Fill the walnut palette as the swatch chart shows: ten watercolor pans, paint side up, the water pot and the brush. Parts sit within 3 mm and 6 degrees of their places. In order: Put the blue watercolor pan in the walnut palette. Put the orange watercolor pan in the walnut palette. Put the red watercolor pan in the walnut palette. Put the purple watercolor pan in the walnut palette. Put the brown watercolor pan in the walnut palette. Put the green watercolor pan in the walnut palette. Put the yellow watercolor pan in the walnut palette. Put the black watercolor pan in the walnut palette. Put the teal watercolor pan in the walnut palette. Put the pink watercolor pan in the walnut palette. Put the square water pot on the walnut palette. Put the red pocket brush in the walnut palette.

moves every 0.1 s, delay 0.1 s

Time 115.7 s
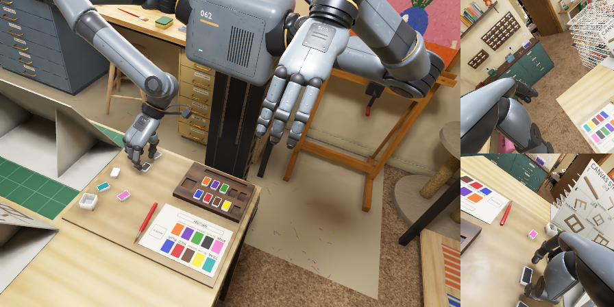C544 R462672411501600500442500419022t516520624i526572625m506544574r487540566e407579465 L533570350501600500543500590096t517513622i529394623m506393625r482393621e612574401

hold
R500504500
R499508500
R499511500
R500511500
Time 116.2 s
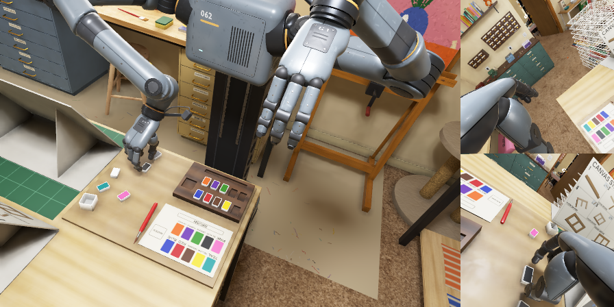C544 R462674411500600500442500419022t516520624i526572625m506544574r487540566e408580464 L533570350501600500543500590096t517513622i529394623m506393625r482393621e612574401

R500507500
hold
hold
hold
Rt500507500i499494500
hold
